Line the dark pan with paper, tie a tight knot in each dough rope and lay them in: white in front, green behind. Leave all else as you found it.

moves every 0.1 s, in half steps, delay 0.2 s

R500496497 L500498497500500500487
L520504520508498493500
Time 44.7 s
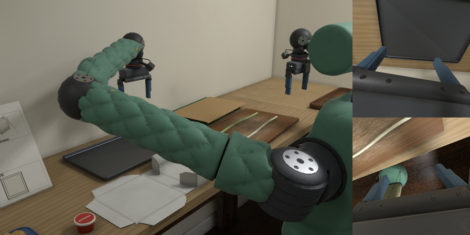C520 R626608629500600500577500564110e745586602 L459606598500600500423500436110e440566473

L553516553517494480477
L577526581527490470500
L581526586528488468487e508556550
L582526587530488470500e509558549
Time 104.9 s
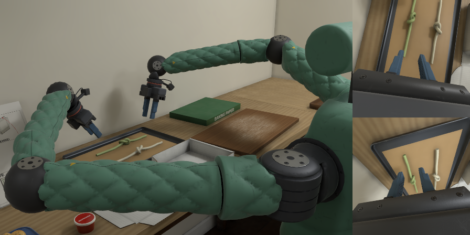C520 R472627616479595478573500432048e611559624 L425626565539582543574500432048e426597418

R597436486 L534434416
R589444486e562476506 L532442422
R556464491e533486502 L519462450
R522486497e499502502 L509486481
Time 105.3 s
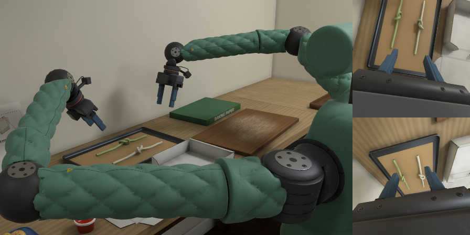C520 R491614614479595477573500432060e630552626 L431612549538582543574501433060e428593402

L502502501498502499500
hold
hold
hold
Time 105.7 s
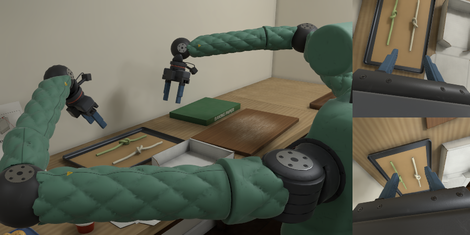C520 R493613614480595477573499432060e632551626 L431612547539582542573500432060e428593401

R508492496 L505492496
R507492498 L505494496
R508494499 L504494498
hold
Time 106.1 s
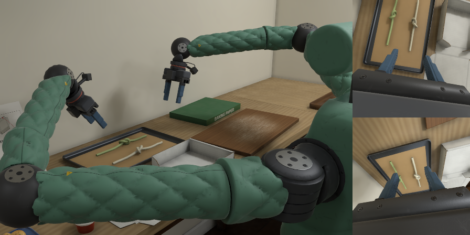C520 R494612613479595477573499432060e633551626 L432611546539582542573500432060e428593400

hold
R503496500
hold
hold
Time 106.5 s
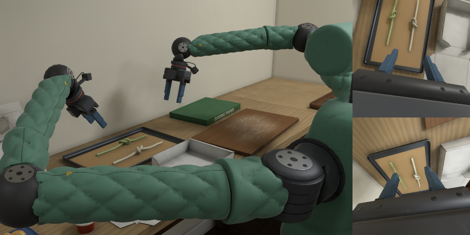C520 R494612613480595477573499432060e633551626 L432611546539582542573500432060e428593400

hold
hold
hold
hold
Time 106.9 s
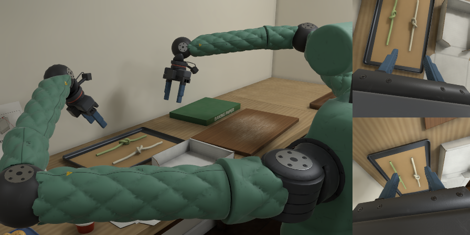C520 R494612613479595477573499432060e633550626 L432611546539582542573500432060e428593400

hold
hold
hold
hold
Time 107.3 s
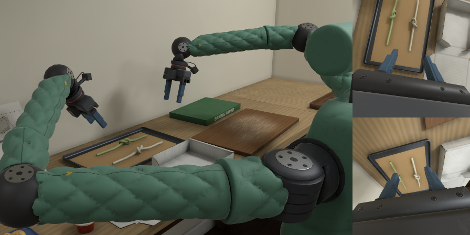C520 R494612613479595477573499432060e633550626 L432611546539582542573500432060e428593400

done
